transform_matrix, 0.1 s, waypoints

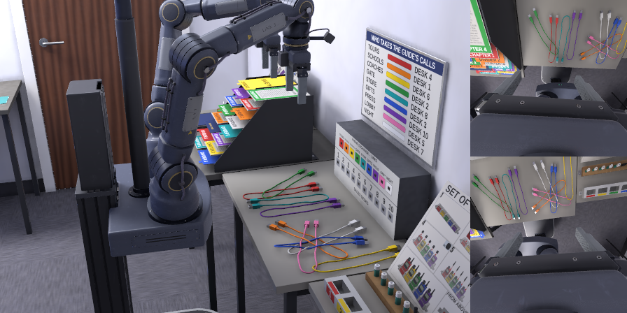R 407 -186 474, 0 0 -100, 0 -100 0, 110. L 416 160 447, 0 0 -100, 0 -100 0, 110. Base. Camera 7 -1597 938, 15 90 -40, 98 -17 -3
right matrix: 1.000 0.000 -0.003 0.407 0.000 -1.000 0.000 -0.186 -0.003 0.000 -1.000 0.474; gripper: 0.110
left matrix: 1.000 0.000 -0.003 0.416 0.000 -1.000 0.002 0.160 -0.003 -0.002 -1.000 0.447; gripper: 0.110
base: 0.000 0.000 0.000

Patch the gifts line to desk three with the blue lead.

right matrix: 1.000 0.000 -0.001 0.406 0.000 -1.000 -0.001 -0.185 -0.001 0.001 -1.000 0.475
left matrix: 1.000 0.000 -0.001 0.416 0.000 -1.000 0.000 0.161 -0.001 0.000 -1.000 0.447
base: 0.012 -0.013 0.015
